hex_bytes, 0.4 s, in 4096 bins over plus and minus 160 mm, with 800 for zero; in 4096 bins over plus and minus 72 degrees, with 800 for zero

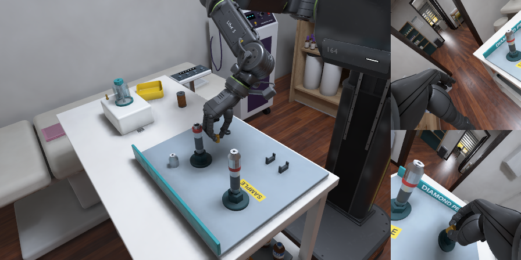R 13 418 561, -10 99 -4, -93 -10 -36, 4, tips 13 31 104, 20 50 105, 5 46 105, -8 34 49, -18 33 45. L 295 296 304, 0 100 0, 82 0 57, 81, tips 13 10 103, 18 -89 104, 3 -89 105, -11 -90 102, -24 -88 86. Base. Camera 540, -6 58 82, 99 10 0

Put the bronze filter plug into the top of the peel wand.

6289946DF7FB82F65EFFF7FE80F7FF8008008007FE7F18008008008007FB80A7F180B8017FD800800800000800800800800800800800800800800800800800800800800800800
